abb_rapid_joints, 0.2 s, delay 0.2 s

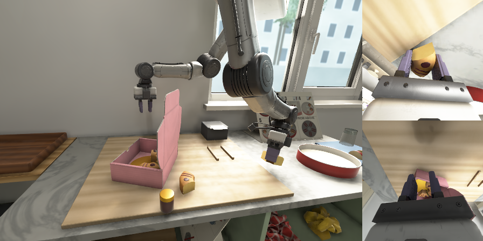R joints 27 -3 -61 73 22 -89 -86, 406 80 193, 0 0 -100, -59 -81 0, 30. L joints -13 -5 -103 62 -10 -86 -77, -138 -56 56, 6 28 -96, -8 -96 -28, 46. Torso joints 717. Base. Camera -143 639 378, 51 -81 -29, -84 -54 3
T_ROB_R: MoveAbsJ [27.0,-2.8,-60.6,72.9,22.0,-89.3,-86.4], vmax, fine, tool0;
T_ROB_R: g_MoveTo 29.6;
T_ROB_L: MoveAbsJ [-12.9,-4.6,-103.5,61.6,-10.5,-85.8,-77.1], vmax, fine, tool0;
T_ROB_L: g_MoveTo 45.8;
Set_torso [716.7];
Set_base [0.0,0.0,0.0];

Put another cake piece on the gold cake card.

T_ROB_L: MoveAbsJ [-11.5,7.4,-101.7,81.4,-11.0,-91.7,-74.7], vmax, fine, tool0;
T_ROB_L: g_MoveTo 42.9;
